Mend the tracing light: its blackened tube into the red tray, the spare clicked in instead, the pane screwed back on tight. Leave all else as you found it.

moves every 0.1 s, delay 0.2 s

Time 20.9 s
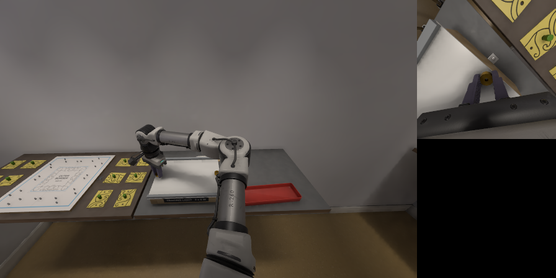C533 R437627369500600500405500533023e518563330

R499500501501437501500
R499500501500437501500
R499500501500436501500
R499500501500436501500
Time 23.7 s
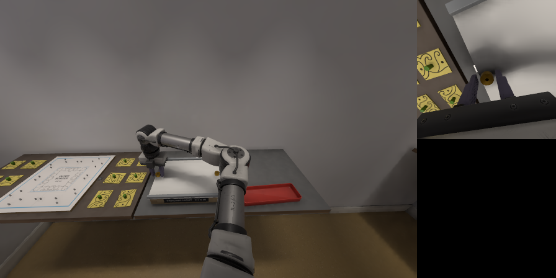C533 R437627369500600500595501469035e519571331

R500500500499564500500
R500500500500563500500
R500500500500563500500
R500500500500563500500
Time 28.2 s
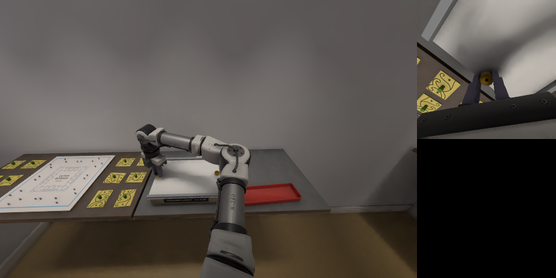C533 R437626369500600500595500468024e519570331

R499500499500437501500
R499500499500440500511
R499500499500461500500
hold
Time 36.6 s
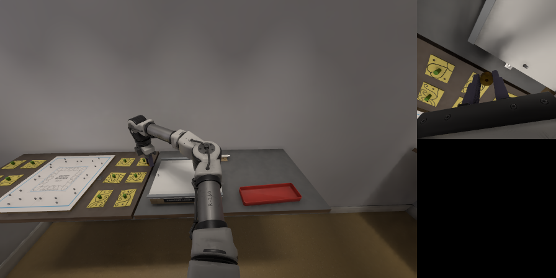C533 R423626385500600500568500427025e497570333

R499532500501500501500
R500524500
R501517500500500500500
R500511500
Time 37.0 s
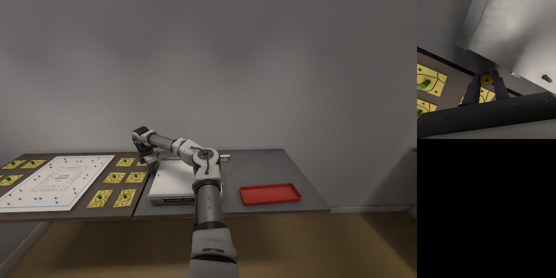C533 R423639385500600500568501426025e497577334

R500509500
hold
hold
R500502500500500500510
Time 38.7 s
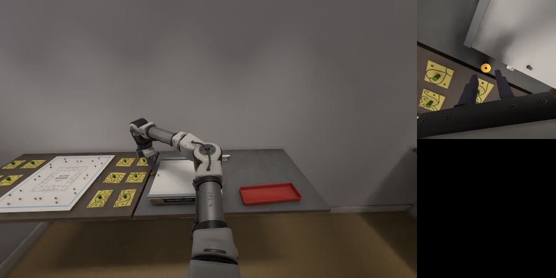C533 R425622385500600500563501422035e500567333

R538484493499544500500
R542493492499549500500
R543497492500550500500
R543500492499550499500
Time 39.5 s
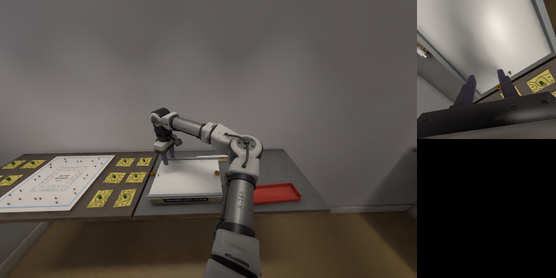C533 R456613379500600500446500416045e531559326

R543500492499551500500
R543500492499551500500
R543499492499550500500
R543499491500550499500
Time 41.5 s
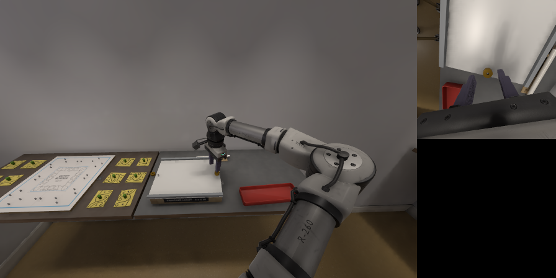C533 R507615369500600500450500587045e563548299

R507528504
R505519503500499500460
R502509501500500500460
R501503501500500500460
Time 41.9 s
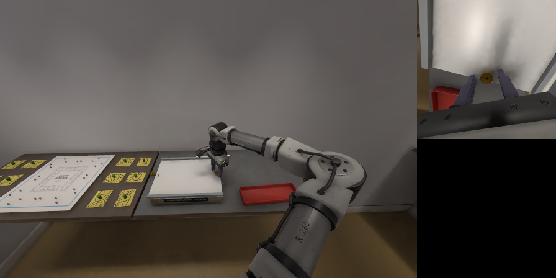C533 R510627371499600500448500586045e565555301

hold
hold
R500500500500500500469
hold
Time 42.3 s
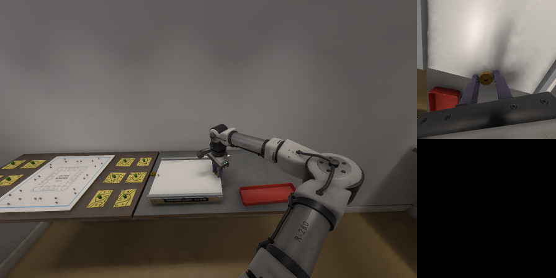C533 R510627371500600500448500586024e565555301

hold
R500500500501496500500
R500499500501475500500
R500499500500452500500
R500499500500439500500
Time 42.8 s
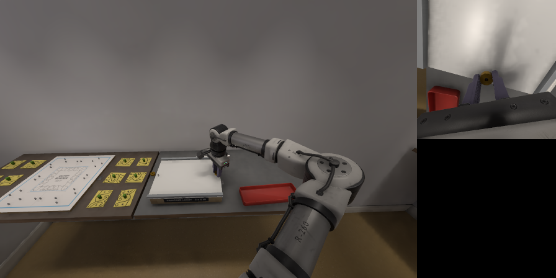C533 R510627371500600500438500578024e565556300

R500499500501437500500
R500499500501437500500
R500499500500437500500
R500499500500437500500
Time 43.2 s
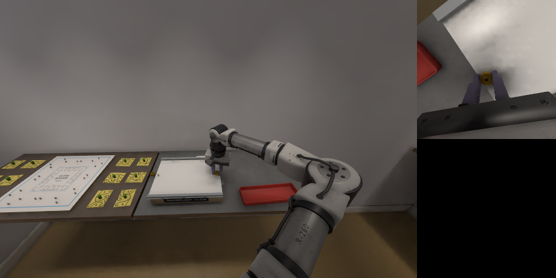C533 R510627371500600500400500502024e566560301

R500499500500436500500
R500499500500436500500
R500499500500437500500
R500499500500437500500
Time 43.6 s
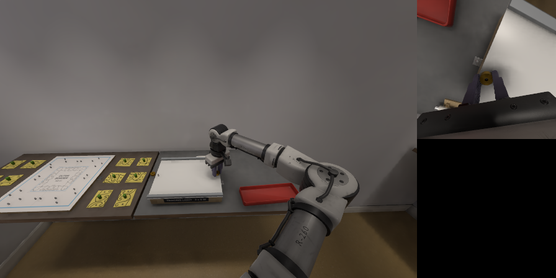C533 R510627371500600500436500423024e567563301

R500499500500437500500
R500499500500437501500
R500499500500436501500
R500499500500436500500
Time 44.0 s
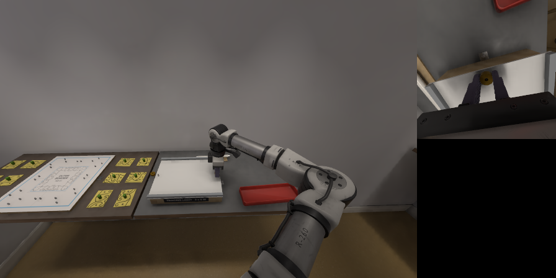C533 R510627371500600500520500402024e567566301

R500499500501437500500
R500499500501437500500
R500499500500437500500
R500499500500436500500
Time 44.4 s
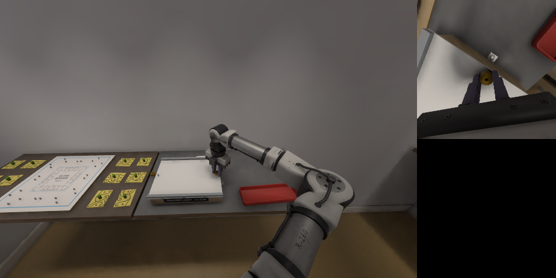C533 R510627371500600500589500454024e567569301

R500499500500440500511
R500499500500461500500
hold
hold
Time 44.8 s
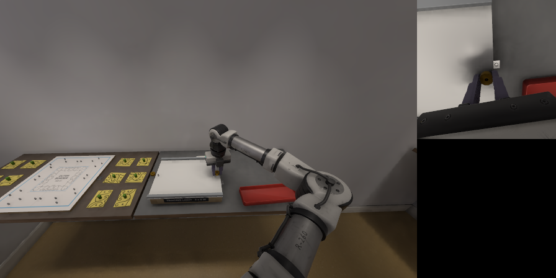C533 R510627371500600500595500531024e567570302

hold
hold
R500501500500504500500
R500501500500525500500
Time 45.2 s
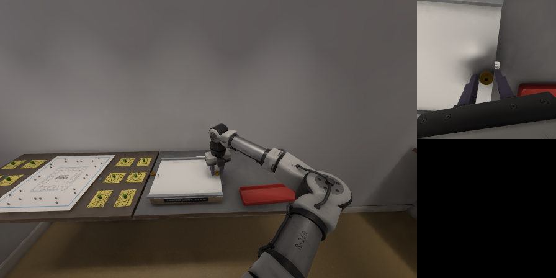C533 R510626371500600500595500531035e567570302

R500500500500548500500
R500500500500560500500e500499500
R500500500500563500500
R500500500500563500500
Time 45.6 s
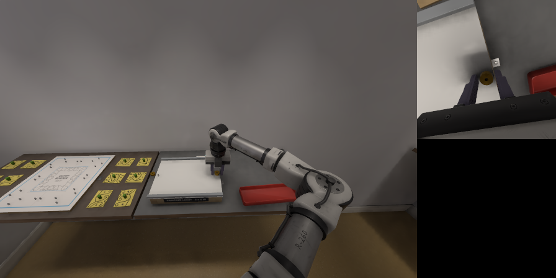C533 R510627371500600500597500477035e567570302

R500500500500563500500
R500500500500563500500
R500500500500564500500
R500500500500564500500
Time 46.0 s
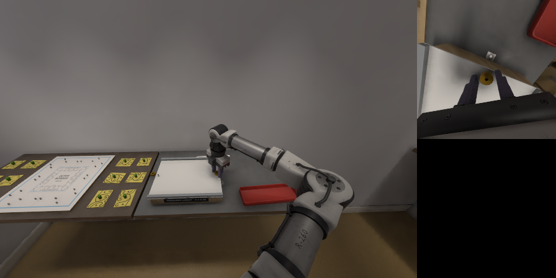C533 R510627371500600500543500410035e567568302

R500500500500563500500
R500500500500563500500
R500500500500563500500
R500500500500563500500
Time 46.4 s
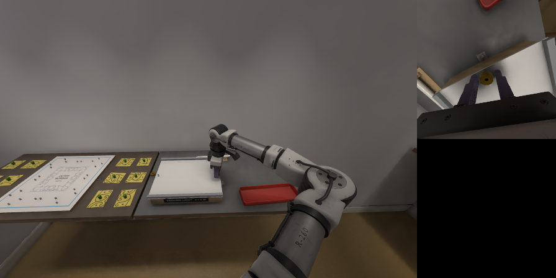C533 R510627371500600500456500410035e567564301

R500500500500563500500
R500500500500564500500
R499500500500564500500e499494499
R500499500500563500500
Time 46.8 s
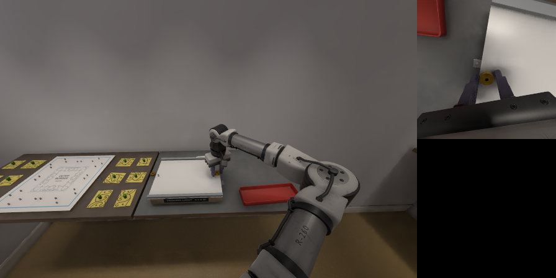C533 R510627371500600500400500490035e566561301

R500500500500563500500
R500500500500563500500
R499500500500563500500
R500500500500563500500
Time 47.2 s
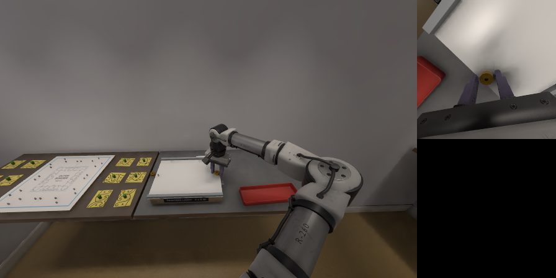C533 R510627371500600500423500563035e565557301

R500500500500563500500
R500500500500564500500
R500500500499560500465
R500500500499538500500e498495500
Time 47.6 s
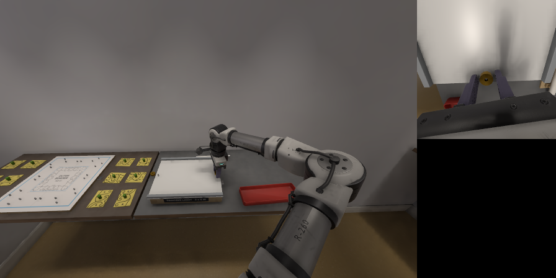C533 R510627371500600501501499600035e563551300

R500500500500515500500
hold
hold
hold
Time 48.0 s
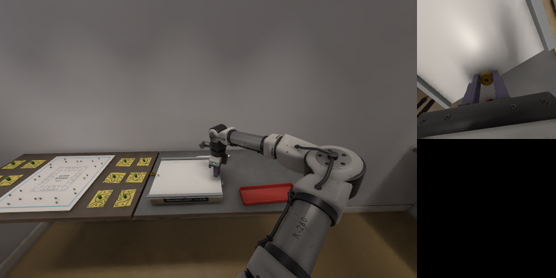C533 R510627371500600500535500594025e563550300

R500500500500496500500
R500500500500475500500
R500500500500452500500
R500500500500440500500
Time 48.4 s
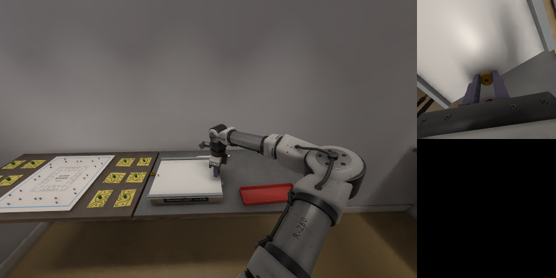C533 R510627371500600500522500597024e563551301

R501499500500437500500
R501500500500437500500
R500500501500437501500
R500500501500437500500
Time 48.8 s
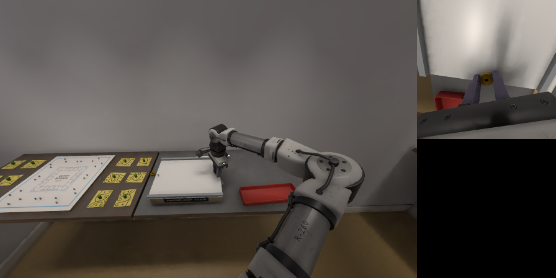C533 R510627371500600500440500580024e565555301

R500500501501436500500
R500499501501436500500
R500499501501437501500
R500499501500437501500
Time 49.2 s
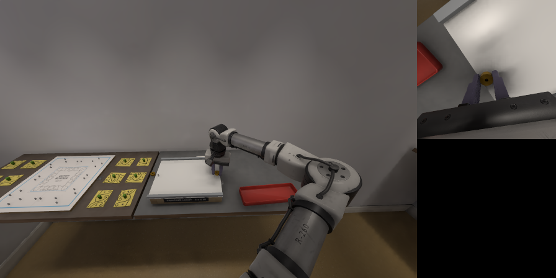C533 R510627371500600500400500502024e566560301

R500500501500436500500
R500500501500436500500
R499500501500437501500
R499499501500437501500
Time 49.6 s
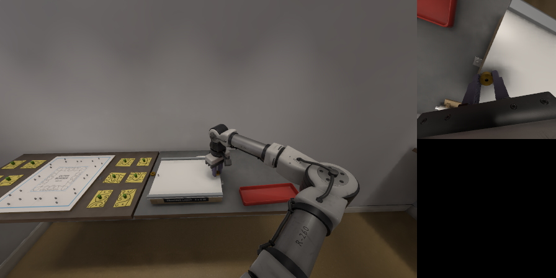C533 R510627371500600500436500423024e567563301

R499499501500437501500
R499499500500436501500
R499499500500436500500
R499499500501436500500
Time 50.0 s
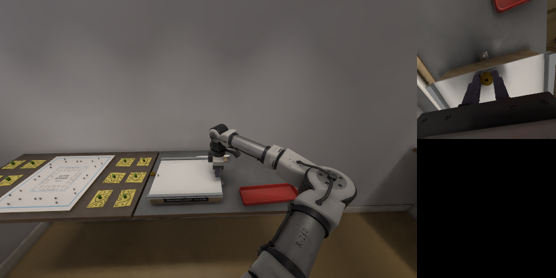C533 R510627371500600500520500402024e567566301

R499500500500437501500
R499500500500437501500
R500500500500437500500
R500499499500436500500
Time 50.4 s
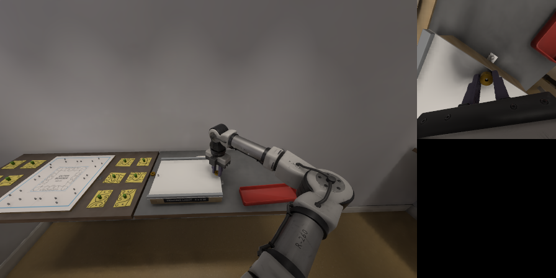C533 R510627371500600500589500454024e567569302

R500499499500440500500
R500500499500461500500
hold
hold
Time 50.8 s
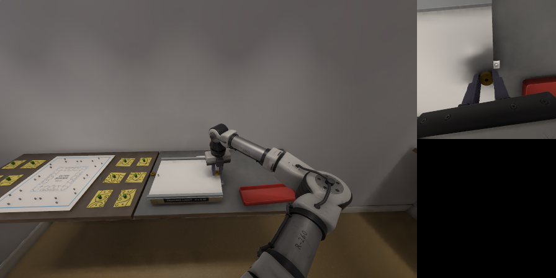C533 R510627371500600500595500531024e567570302

hold
R500500499500500500511
hold
hold
hold
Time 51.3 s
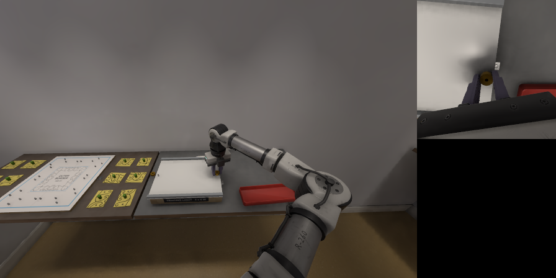C533 R510627371500600500595500532033e567571302

R501500500500514500500
R501500500500538500500
R500499500500556500500e500499500
R499500500500562500500
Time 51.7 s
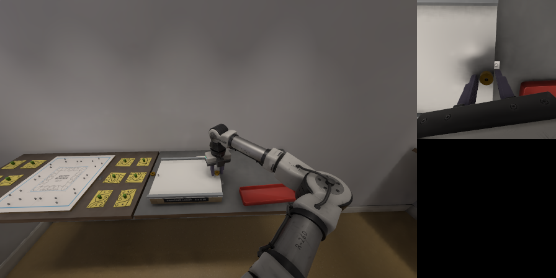C533 R510627371500600500600500509035e567570302

R499500500500563501500
R500500500500564500500
R500500500500564500500
R500500501500563500500
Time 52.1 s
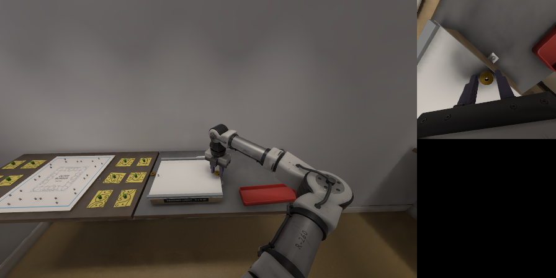C533 R510627371500600500570500428035e567569301

R500500500500563500500
R500500500500563500500
R500500500500563500500
R500500500500563500500
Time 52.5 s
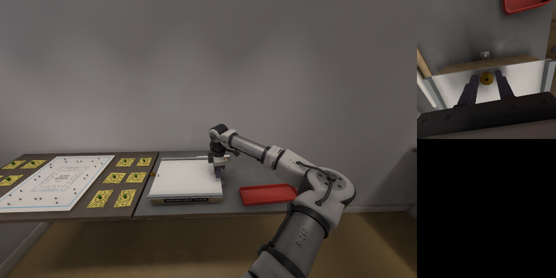C533 R510627371500600500488500401035e567566301

R500500500500563500500
R500500500500564500500
R500500500500564500500e499496500
R500500500500563500500
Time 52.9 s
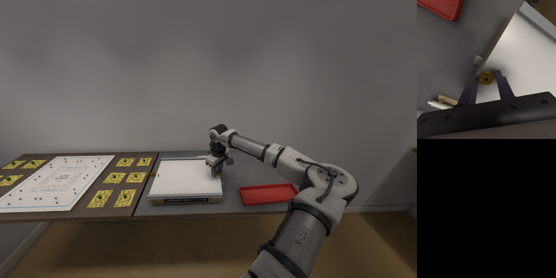C533 R510627371500600500415500448035e566562301

R500500500500563500500
R500500500500563500500
R499500500500563500500
R500500500500563500500
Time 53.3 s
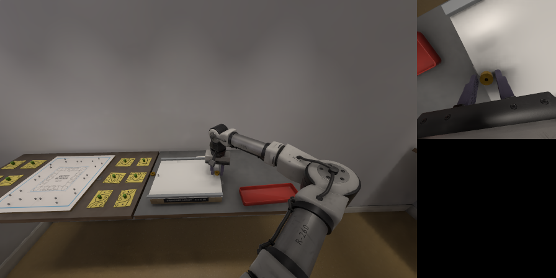C533 R510627371500600500410500544035e566559301

R500499500500564500500
R500500500500564500500
R499500500500563500500
R500500500500563500500
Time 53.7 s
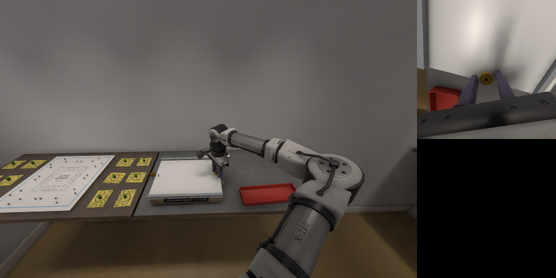C533 R510627371500600500469500595035e564554301

R500500500500550500465
R500500500500526500500
hold
hold
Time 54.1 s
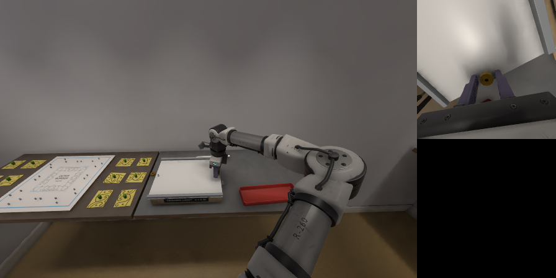C533 R510627371500600500534499594035e563550300

hold
hold
R500500500500487501500
R500500500500463501500
